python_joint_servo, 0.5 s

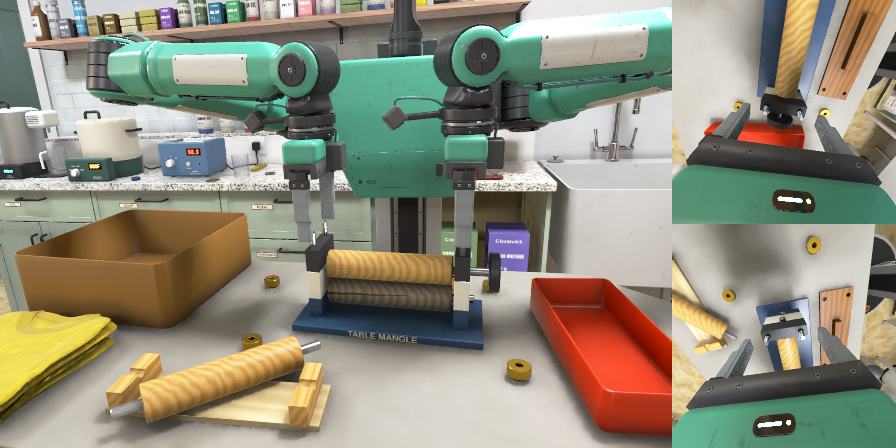R joints 106 35 -99 111 -77 86 -10, 516 -115 149, -1 0 -100, -99 10 1, 96. L joints 104 31 -96 106 -78 88 158, 537 89 150, 0 0 -100, -100 10 0, 96. Torso joints 607. Base. Camera 1138 32 334, -94 -18 -29, -17 98 -5
right.servo_j([1.857, 0.617, -1.720, 1.938, -1.340, 1.508, -0.171])
right.gripper.move(0.096)
left.servo_j([1.816, 0.544, -1.677, 1.853, -1.363, 1.531, 2.765])
left.gripper.move(0.096)
torso.move(0.607)
base.move(0.000, 0.000, 0.000)

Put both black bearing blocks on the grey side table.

right.servo_j([1.798, 0.615, -1.754, 1.953, -1.408, 1.459, -0.157])
right.gripper.move(0.083)
left.servo_j([1.769, 0.544, -1.723, 1.865, -1.418, 1.475, 2.767])
left.gripper.move(0.083)
torso.move(0.608)
